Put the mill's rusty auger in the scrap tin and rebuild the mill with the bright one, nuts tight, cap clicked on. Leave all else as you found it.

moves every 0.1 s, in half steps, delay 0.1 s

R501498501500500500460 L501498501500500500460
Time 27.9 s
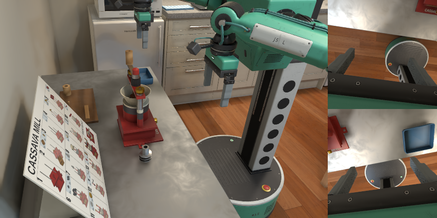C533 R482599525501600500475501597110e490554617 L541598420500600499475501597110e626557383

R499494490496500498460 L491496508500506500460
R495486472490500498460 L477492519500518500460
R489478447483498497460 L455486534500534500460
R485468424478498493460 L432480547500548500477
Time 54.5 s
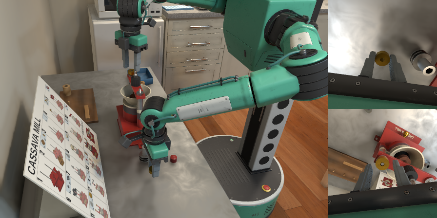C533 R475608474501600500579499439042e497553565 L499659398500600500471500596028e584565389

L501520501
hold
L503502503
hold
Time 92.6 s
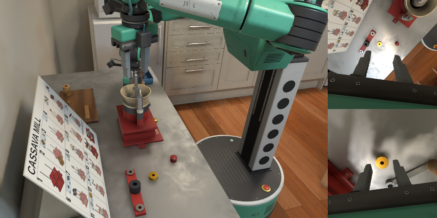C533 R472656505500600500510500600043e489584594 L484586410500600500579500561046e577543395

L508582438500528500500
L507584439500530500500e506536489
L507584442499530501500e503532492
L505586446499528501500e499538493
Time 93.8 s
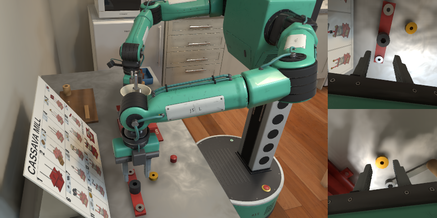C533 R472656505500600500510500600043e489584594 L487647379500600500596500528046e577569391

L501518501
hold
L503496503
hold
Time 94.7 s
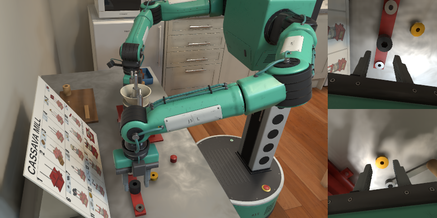C533 R472656505500600500510500600043e489584594 L487651379500600500596500528046e577570392

hold
L503512503
L503526503
L503534503
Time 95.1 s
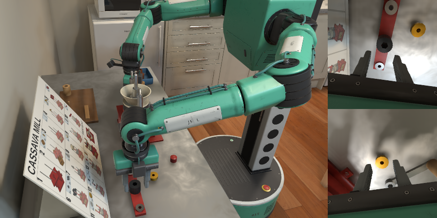C533 R472656505500600500510500600043e489584594 L487654379500600500596500528046e576571392

L503534503
L501534501
L501530501500502500500
L501516501
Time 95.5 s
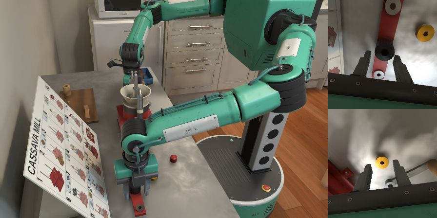C533 R472656505500600500510500600043e489584594 L487662379500600500596500527046e575575393

hold
hold
hold
L503496503500500500460
L501496501500500500460
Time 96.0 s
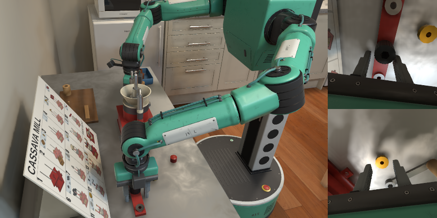C533 R472656505500600500510500600043e489584594 L487663379500600500596500527046e575575393

L501496501500500500462
hold
L503484503
L503462503
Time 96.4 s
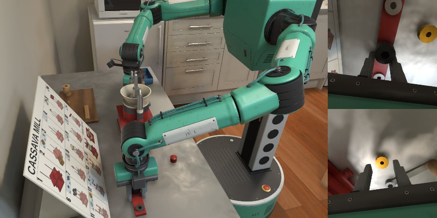C533 R472656505500600500510500600043e489584594 L487663379500600500596500527030e575575393

Re500502494 L500436506e503470497
L502414509e504464496
L501404513e506462497
L501406516
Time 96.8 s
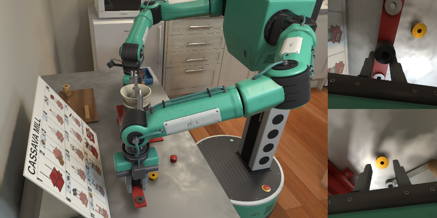C533 R472656505500600500510500600043e489584595 L487649379500600500596500527030e578568391

L499410520
L500410524
L500412533
L500414538e497464506
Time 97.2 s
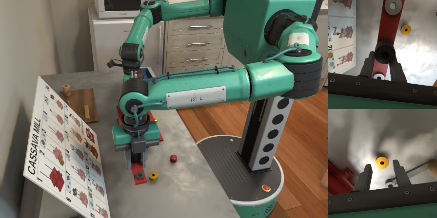C533 R472656505500600500510500600043e489584594 L487630384500600500596500527030e580561391

L500418544
L498420551
L498428557
L498432562500498500500
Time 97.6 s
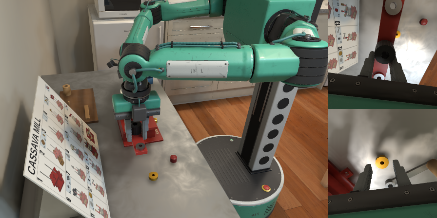C533 R472656505500600500510500600043e489584594 L486613393500600500596500527030e580554392

L497436568e484472512
L496442572e481472515
L497448576e477476516
L497454579e475478517
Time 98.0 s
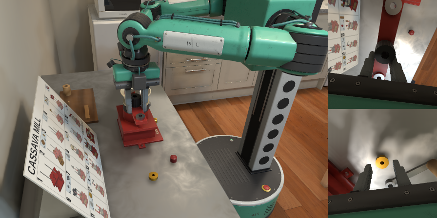C533 R472656505500600500510500600043e489584594 L485601408500600500596500528030e578548394

L495458580e474480519
L495460586e472480520
L495464586e467482523
L495470586e464482525
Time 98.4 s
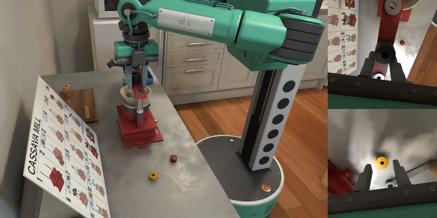C533 R472656505500600500510500600043e489584594 L484593425500600500596500528030e573543398

L497476588e466484526
L497480588e464484528
L495492583e464490528
L497510571e465500524
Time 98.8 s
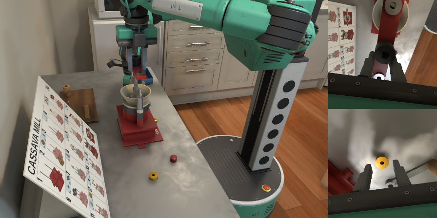C533 R472656505500600500510500600043e489584594 L482589444500600500596500528030e566540403

L498528551e473512514
L499536525e481516506
L501528510e489514502
L504512504e496506501
